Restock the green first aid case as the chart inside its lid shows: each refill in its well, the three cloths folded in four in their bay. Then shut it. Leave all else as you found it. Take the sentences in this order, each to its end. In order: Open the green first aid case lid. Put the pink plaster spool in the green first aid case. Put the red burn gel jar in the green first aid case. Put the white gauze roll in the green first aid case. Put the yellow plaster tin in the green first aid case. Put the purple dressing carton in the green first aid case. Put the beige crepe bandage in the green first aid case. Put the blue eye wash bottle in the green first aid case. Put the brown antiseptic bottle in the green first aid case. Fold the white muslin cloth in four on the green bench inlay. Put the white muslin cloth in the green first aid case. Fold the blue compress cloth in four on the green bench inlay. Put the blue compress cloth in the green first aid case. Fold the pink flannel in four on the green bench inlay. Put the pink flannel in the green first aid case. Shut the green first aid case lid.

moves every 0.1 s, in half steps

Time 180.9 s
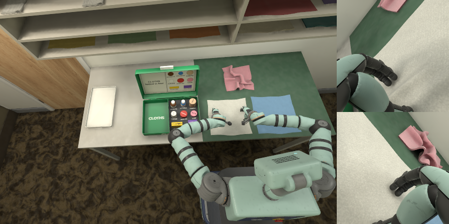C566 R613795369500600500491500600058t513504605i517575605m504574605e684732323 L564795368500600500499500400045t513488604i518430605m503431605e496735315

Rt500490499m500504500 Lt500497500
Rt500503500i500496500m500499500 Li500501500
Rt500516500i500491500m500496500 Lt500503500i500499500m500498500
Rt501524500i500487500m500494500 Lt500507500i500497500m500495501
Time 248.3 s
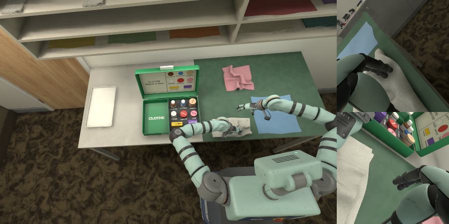C566 R609771365500600500407500537081t513489603i518589604m504589605e692714320 L590796336502600500400502496081t513506603i518411604m503410605e498736316

R497500497500498500500t500501500i500499500 L500496497
R492504494500492500500 L500492497m501500501
R482510489501484502500t500502501e485510510 L502488499t499503501
R473518487501478502500t500507502i500499500m500499500e478520514 L500484497t499504501
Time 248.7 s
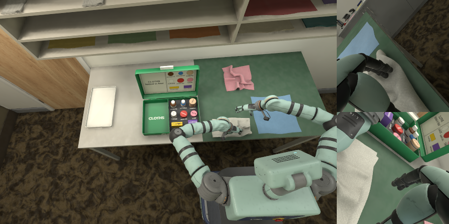C566 R606774364499600500404499529081t513491604i518585606m504589605e690715321 L590794336502600500400502496081t513508604i518411604m504410606e498735316

R467522486501472502500t500504501m500497500 L500482497t499504500m500500499
R465524487501472502500t500505501i499500500m500499500 L502482496
R467530489501474502500t500499500i500504499 L503486495t500499500i500501500m500501499
R468532493501474502500t500501500i500501499m500496500 L505492493
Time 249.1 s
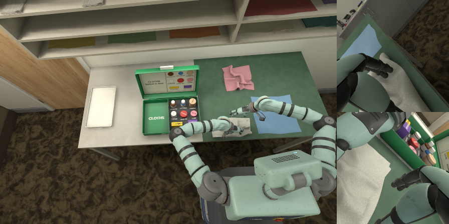C566 R598780362498600500400498508078t513495605i517584606m504588605e684722324 L590791335502600500400502496081t513510603i518412604m504411605e498733316

R468532496498474501500t500505501i500499500m500497500 L506496492t500497501i500503501m500503500
R468536496498474501500t500498500i500502500m499500500 L509498489
R470536496501478502500t500501500i500498500m500496500 L511500488t500497501i500503501m500504500
R480532496501486502500t500503501m500498500 L509500489
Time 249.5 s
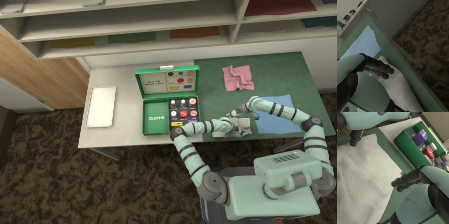C566 R592789362497600499401497490074t513496605i517582606m503584605e675731326 L592792334502600500400502496080t513507604i518415605m504415605e499733317

R490524498501492502500t500499500i500501500m500500499 L506502492
R496520498t500501500i500503499m500498500 L502504496
R497516497502500499500t500500499 L502506499
R497514497 L502510499
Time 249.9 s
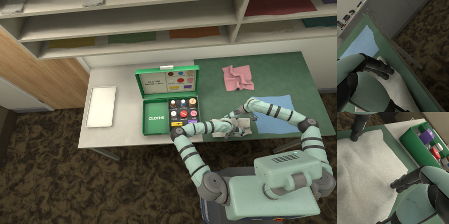C566 R590794361497600499401497487070t513498605i517580607m504582605e673735326 L593793333502600500400502496078t513506605i518415605m504416605e499734317

R500510497 L500512497
R502506499 L499510498
R502502499i501504499 L499506498
Rt500510501i500501500m500496500
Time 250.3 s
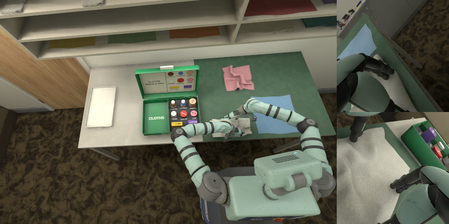C566 R590795361497600500401497488070t513498605i517580607m504581605e672736326 L593795333502600500400502496078t513506605i518415605m504416605e500736317

Rt501520501i500494501m500493500
Rt501524500i500490502m500492500
Rt501521499i500491501
Rt500512499i500496500
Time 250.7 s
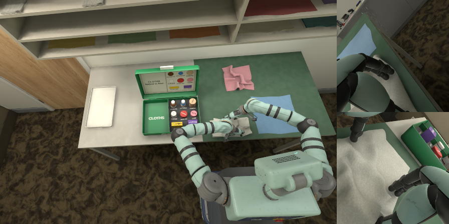C566 R591795362498600500401498488047t513513605i517573608m504573605e672736326 L593795333501600500400501496078t513506605i518415605m504416605e500736317

Rt500504499i500500499m500498500
Rt500502499i500498498m500495499
Rt500501499
Lt500498500i500502500m500503500
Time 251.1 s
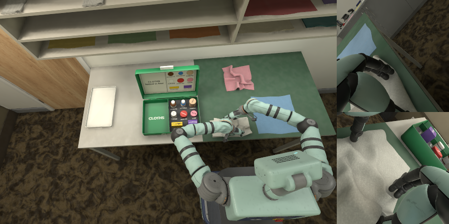C566 R591795362498600500401498488044t513514604i517572606m504569605e672736326 L593795333501600500400501496078t513506605i518415605m504416605e500736317

Rt500505499i500497499m500496500 Lt500495500i500505500m500506500
Rt500506499i500496499m500496500
Rt500507499m500496500 Lt500494500i500504499m500506500
Rt500508499i500496500m500496500 Lt500494501i500504500m500506501
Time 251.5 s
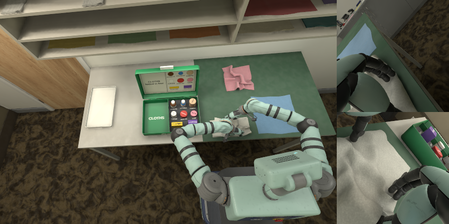C566 R591795362498600500401498488039t513515604i517568605m504564605e672736326 L593795333501600500400501496069t513504604i518421605m504422605e500736317

Lt500493500i500505500
Rt500508500i500497500m500497500 Lt500493500i500506500m500505500
Rt500507500i500496500m500497500 Lm500505500
Lt500494500i500505500
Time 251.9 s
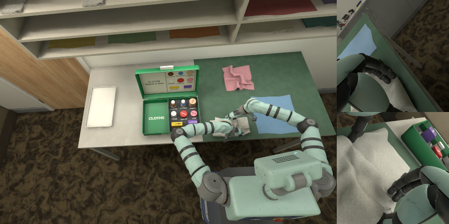C566 R591795362498600500401498488031t513519604i517564605m504560605e672736326 L593795333502600500400502496060t513499604i518427605m504426605e500736317

Rt500507499i500496500m500497500 Lt500493500i500506500m500505500
Rt500508499m500497500 Lt500493500m500505500
Ri500497500 Lt500493501i500505500m500505500
Rt500507499i500497500m500497500 Lt500493501i500505500m500505500
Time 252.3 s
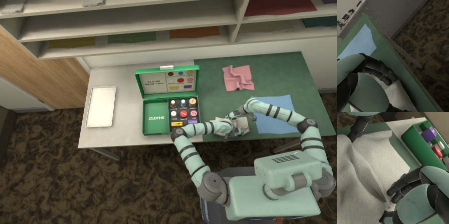C566 R591795362498600500401498488024t513523604i517562605m504557605e672736326 L593795333502600500400502496051t512496604i518433605m504430605e500736317

Rt500506499i500497499 Li500505500m500505500
Rt501506499i500496499m500497500 Li500505500m500505500
Lt500495500i500505500m500505500
Rm500498500 Li500505500m500505500
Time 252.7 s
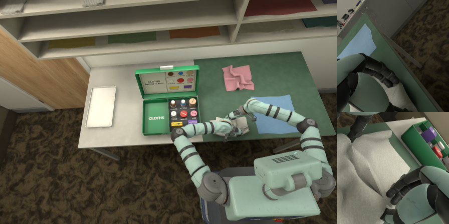C566 R591795362498600500401498488016t513527603i517558604m504554605e672736326 L592795333501600500400501496045t512495605i518440605m504435605e500736317

Rt500504499i500498500m500498500 Li500505500m500505500
Li500505500m500505500
Rt500504499i500498500 Lt500494500i500505500m500505500
Rm500499500 Li500505500m500505500
